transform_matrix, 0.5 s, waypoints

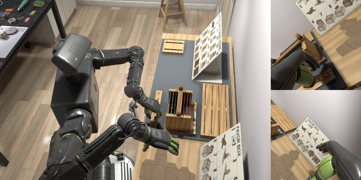R 373 -344 383, 0 0 -100, 100 0 0, 96, tips 15 -12 123, 21 106 124, 4 106 125, -13 107 122, -28 104 102. L 378 8 106, 0 1 -100, -96 26 0, 16, tips 15 -31 125, 24 -62 126, 6 -63 125, -10 -40 66, -21 -39 59. Base. Camera 308 -893 1332, -1 67 -74, 100 -7 -7
right matrix: 0.000 1.000 -0.002 0.373 1.000 0.000 0.002 -0.344 0.002 -0.002 -1.000 0.383; gripper: 0.096; thumb: 0.015 -0.012 0.123; index: 0.021 0.106 0.124; middle: 0.004 0.106 0.125; ring: -0.013 0.107 0.122; little: -0.028 0.104 0.102
left matrix: -0.263 -0.965 -0.002 0.378 -0.965 0.263 0.005 0.008 -0.005 0.004 -1.000 0.106; gripper: 0.016; thumb: 0.015 -0.031 0.125; index: 0.024 -0.062 0.126; middle: 0.006 -0.063 0.125; ring: -0.010 -0.040 0.066; little: -0.021 -0.039 0.059
base: 0.000 0.000 0.000

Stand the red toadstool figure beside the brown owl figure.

right matrix: 0.000 1.000 -0.002 0.373 1.000 0.000 0.000 -0.344 0.000 -0.002 -1.000 0.383
left matrix: -0.276 -0.961 0.005 0.378 -0.961 0.276 0.009 0.007 -0.010 -0.002 -1.000 0.060; gripper: 0.013; thumb: 0.015 -0.033 0.125; index: 0.024 -0.060 0.125; middle: 0.006 -0.061 0.125; little: -0.021 -0.039 0.060
